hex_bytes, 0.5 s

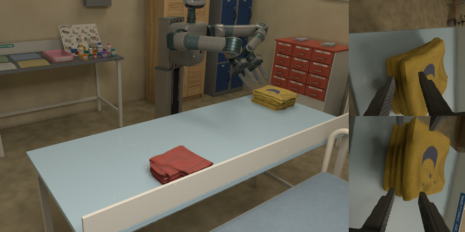R 544 662 2168, 54 66 -52, 43 -75 -51, 46. L 651 664 2259, 39 67 -63, 43 -74 -51, 46. Base. Camera 779, 1 39 92, 100 -3 0

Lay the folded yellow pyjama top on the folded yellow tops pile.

82FA6953C9D38028113807C1A605489D38067D337C800800800
